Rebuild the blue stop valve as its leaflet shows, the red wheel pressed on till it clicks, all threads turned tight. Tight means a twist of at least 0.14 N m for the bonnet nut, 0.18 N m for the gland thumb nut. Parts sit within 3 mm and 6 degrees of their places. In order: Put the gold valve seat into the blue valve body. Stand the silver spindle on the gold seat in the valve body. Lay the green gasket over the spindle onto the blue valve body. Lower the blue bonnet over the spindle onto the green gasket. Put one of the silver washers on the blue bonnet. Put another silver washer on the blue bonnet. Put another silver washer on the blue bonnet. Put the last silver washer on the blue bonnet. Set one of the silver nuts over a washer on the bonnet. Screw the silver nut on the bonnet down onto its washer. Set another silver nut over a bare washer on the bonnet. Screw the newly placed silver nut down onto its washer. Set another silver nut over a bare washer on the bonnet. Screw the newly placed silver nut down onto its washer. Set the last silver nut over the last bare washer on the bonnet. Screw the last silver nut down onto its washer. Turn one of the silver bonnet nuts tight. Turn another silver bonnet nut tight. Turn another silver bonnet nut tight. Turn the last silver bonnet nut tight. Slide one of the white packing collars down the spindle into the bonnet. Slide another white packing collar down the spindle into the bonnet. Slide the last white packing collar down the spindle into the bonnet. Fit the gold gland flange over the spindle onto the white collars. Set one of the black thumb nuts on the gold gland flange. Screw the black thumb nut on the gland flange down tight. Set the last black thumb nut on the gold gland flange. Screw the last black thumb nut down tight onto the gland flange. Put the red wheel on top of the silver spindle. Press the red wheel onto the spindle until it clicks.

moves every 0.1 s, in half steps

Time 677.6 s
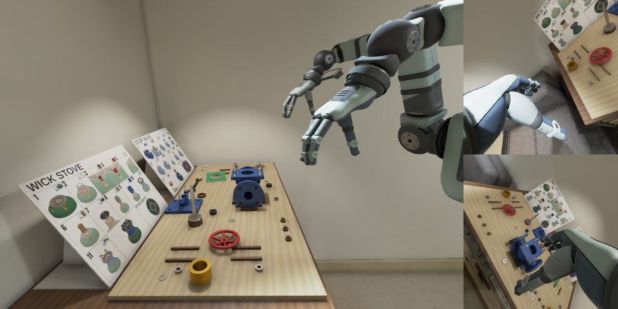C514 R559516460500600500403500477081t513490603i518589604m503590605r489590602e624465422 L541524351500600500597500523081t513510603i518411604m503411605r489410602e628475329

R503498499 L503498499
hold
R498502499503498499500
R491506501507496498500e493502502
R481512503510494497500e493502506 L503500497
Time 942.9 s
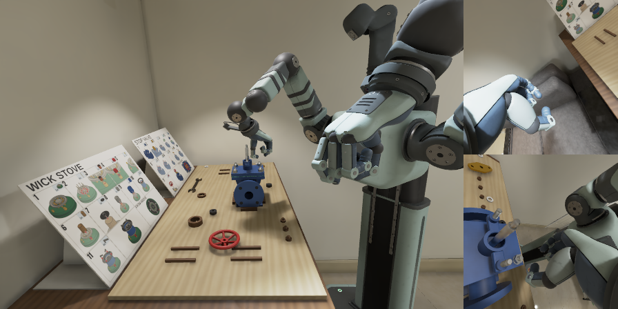C514 R522552456500600500586500551016t514520590i514559592m505537562r492534555e549474471 L533526322500600500597500525011t514478591i514443592m505464562r492466555e625479345

R501476503
hold
R500500504
hold
hold
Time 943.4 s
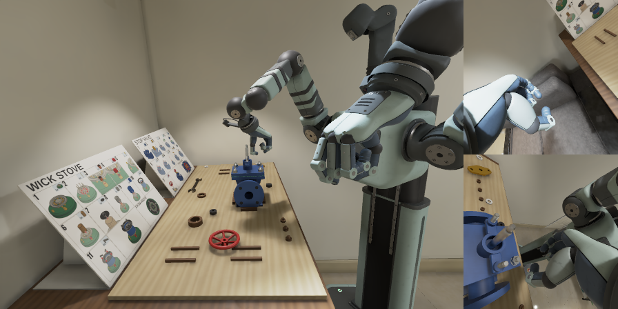C514 R522550456501600500586499551016t514520590i514559592m505537562r492534555e553473468 L533526322500600500597500525011t514478591i514443592m505464562r492466555e625479345

B499507494
B497520483
B496534471
B495544462
B494551456
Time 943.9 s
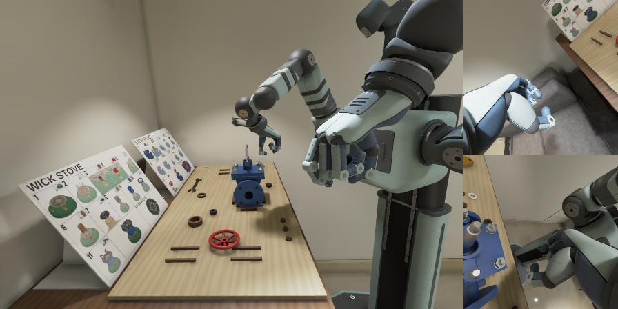C514 R531550453501600500590499543016t514520590i514559592m505537562r492534555e561473463 L530526318500600500599500515011t514478591i514443592m505464562r492466555e624479335

B493554454
B494553455
B495547459
B496538467
B496526477
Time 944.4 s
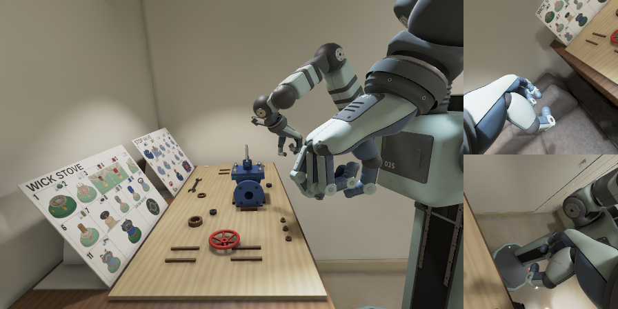C514 R546550444500600500596499529016t514520590i514559592m505537562r492534555e578473450 L524526311500600501600500500011t514478591i514443592m505464562r492466555e619479314

B498513488
hold
hold
hold
hold
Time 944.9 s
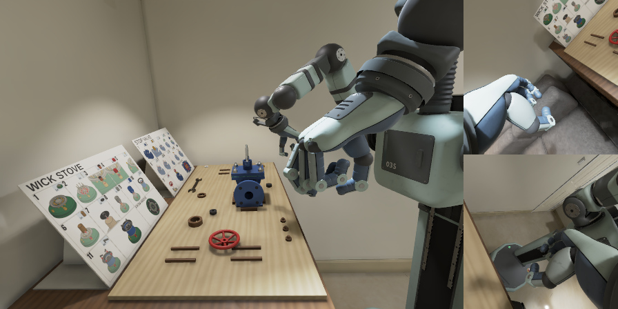C514 R547550445501600500596499527016t514520590i514559592m505537562r492534555e580473449 L523526313500600500600500499011t514478591i514443592m505464562r492466555e618479311

hold
hold
hold
hold
hold
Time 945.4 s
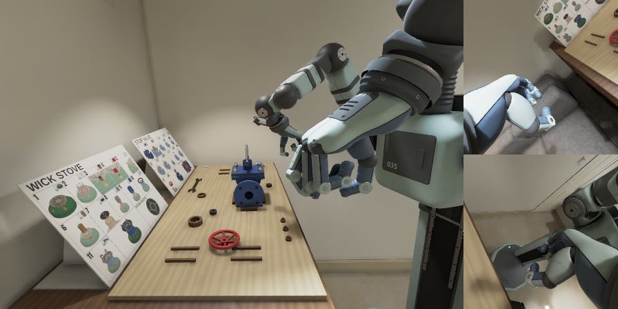C514 R547550444501600500596499527016t514520590i514559592m505537562r492534555e580473448 L524526312500600500600500499011t514478591i514443592m505464562r492466555e618479311

R500500504500496500500i500499500
R500500504499490502500t501501500
R499500508500482504500
R494502515500474504500
R490504520502464507500
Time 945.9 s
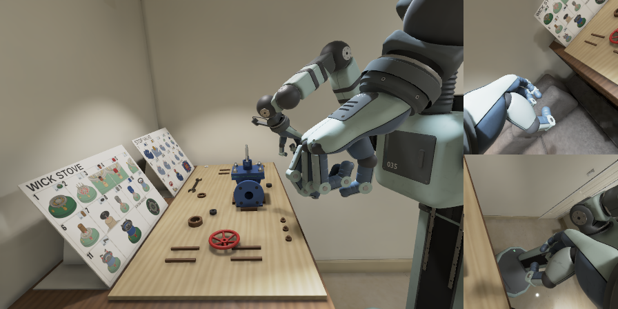C514 R546550447498600500590502543015t514520590i514558592m505537562r492534555e582472446 L524526312500600500600500499011t514478591i514443592m505464562r492466555e618479311

R489504523501456509500
R488504525500450511500
R486506529500448511500
R486506529502446512500
R484504528502446512500
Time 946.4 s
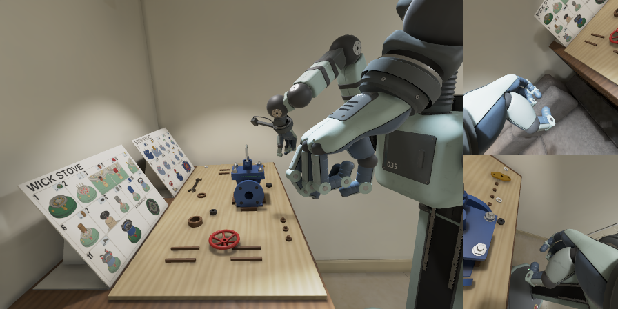C514 R541552453488599498559509580015t514520590i514558592m505537562r492534555e589469445 L524526312500600500600500499011t514478591i514443592m505464562r492466555e618479311

R485504526500448511500
R487504527501448509500
R486504529503448510500
R484504528502448512500
R485504526500448511500
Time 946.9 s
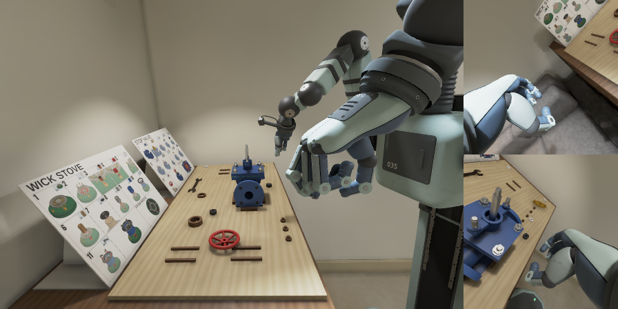C514 R536553460481598492512511599015t514520590i514558592m505537562r492534555e597465450 L524526312500600500600500499011t514478591i514443592m505464562r492466555e618479311

R484504528500448511500e511492558
R484504528502448512500e490502601
R484506530502448512500e479516629
R482506529500448511500e478530637
R483504528500446511500e481548641
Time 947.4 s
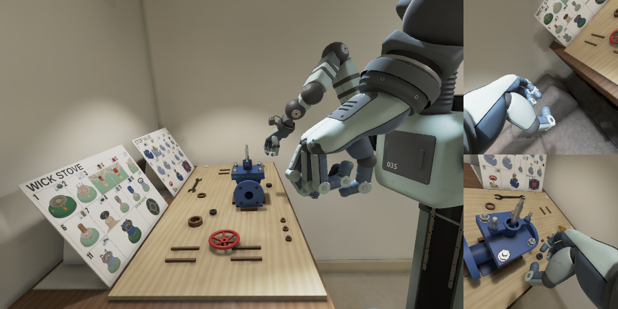C514 R531555467478596482462509592015t514520590i514558592m505537562r492534555e596467478 L523526312500600500600500499011t514478591i514443592m505464562r492466555e618479311

R483502528502446512500e483568646
R483502526502448512500e487592646
R483504526500448511500e493616637
R483506526500450511500e501630621
R486512525501460509500e504618588
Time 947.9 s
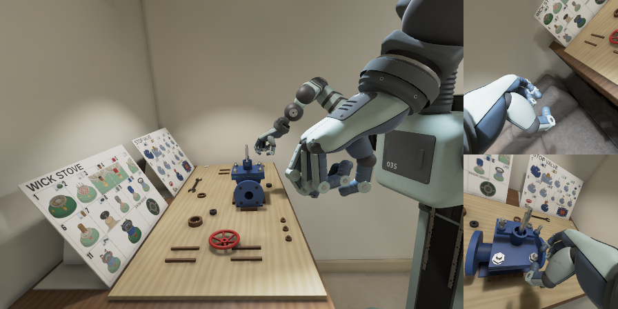C514 R526556474480594473423502564015t514520590i514558592m505537562r492534555e594494516 L524526312500600500600500499011t514478591i514443592m505464562r492466555e618479311

R486516520502474507500e502592555
R487522516500486504500
R489524513
R495516507
hold
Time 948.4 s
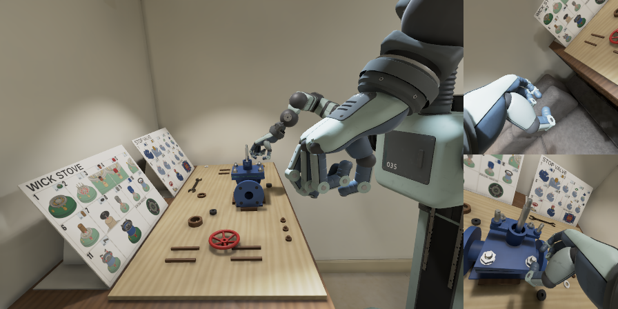C514 R523562478480594471418500557015t514521590i514558592m505537562r492534555e594510524 L523526312500600500600500499011t514478591i514443592m505464562r492466555e618479311

R503498499
hold
R501500498
R500510496
R496520494503500499500
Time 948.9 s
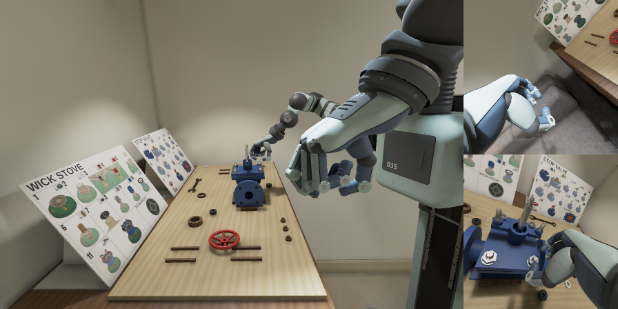C514 R523563477480594472418500557015t514521590i514558592m505537562r492534555e594509524 L524526312500600500600500499011t514478591i514443592m505464562r492466555e618479311

R498524495
R501520498
R503512499
hold
hold
hold
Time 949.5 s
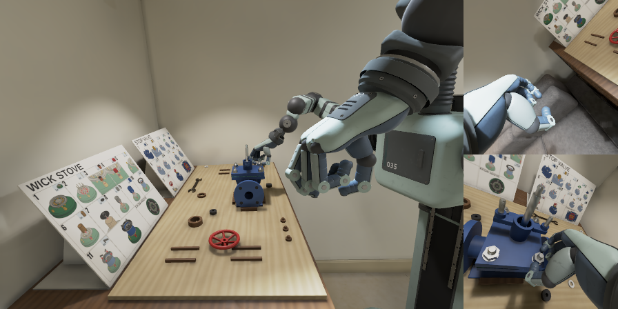C514 R522567477481594473418500557015t514521590i514558592m505537562r492534555e592509523 L524526312500600500600500499011t514478591i514443592m505464562r492466555e618479311

hold
hold
R503498499
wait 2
R503500499499502502500t500503500i500496500
R503500499497502501500t500504500i500495500
R504500500498502499500t500504500i500495500
R504498501500504500500t500503500i501495500
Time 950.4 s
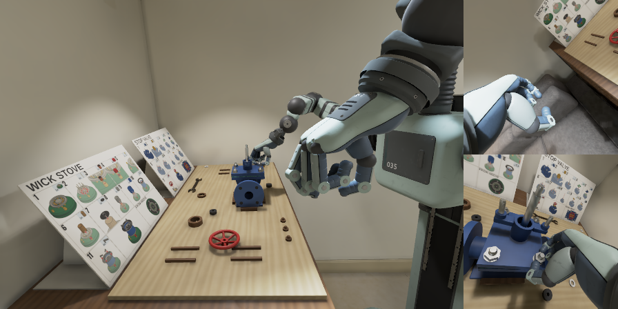C514 R522567477480594472419500558009t514524591i514554592m505537562r492534555e592509523 L524526312500600500600500499011t514478591i514443592m505464562r492466555e618479311

R502498501500506500500t500502500i501495500
R503500499500508500500t500502500i500499500
R503500499500512500500t500498500i500499499
R503498499500516500500t501510495i502487493m500500499r500500499
R503498499500526500500t503522487i505478484m501500497r500500497
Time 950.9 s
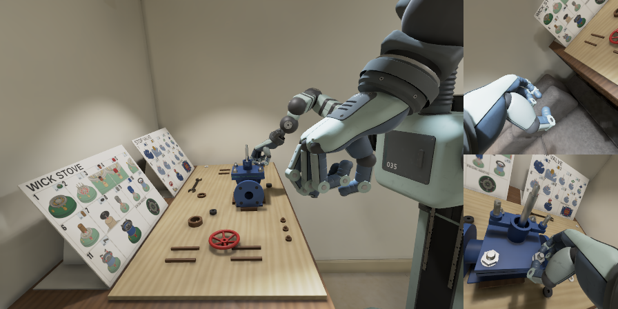C514 R522567477478594474425500566006t514526590i515552592m505537562r492534555e590504520 L524526312500600500600500499011t514478591i514443592m505464562r492466555e618479311

R505500498500534500500t504528479i507473476e466436444
R506500496500536500500m500500497e469424427
R505500498500536500500t504529479i507472476m500500497r500500498e473424416
R505500498500538500500i507472475r500500498e475432411
R504502500500538500500m500500497r500500498e476450415
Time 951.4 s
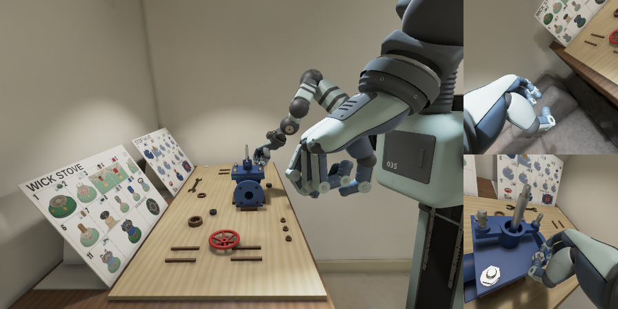C514 R522567477470594483451500587004t515528590i515553592m505537557r492534551e583485500 L524526312500600500600500499011t514478591i514443592m505464562r492466555e618479311

R504502500498538499500e477460418
R504502500499538497500i507471474m500500498r500500498
R504502500501536498500m500500498e480478425
R504502500500536500500e483484429
R504502500498538499500m500501498r500501498e481492439
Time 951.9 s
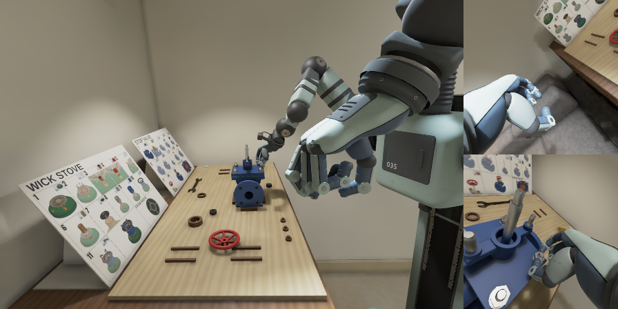C514 R522567477466594495484500599004t514528590i515553592m505537554r492534549e578477480 L524526312500600500600500499011t514478591i514443592m505464562r492466555e618479311

R506502502498538499500e482494441
R506502502500538500500
R506502500501538498500
R506502500499538497500t505526479r499501499e482506452
R506502500498538499500
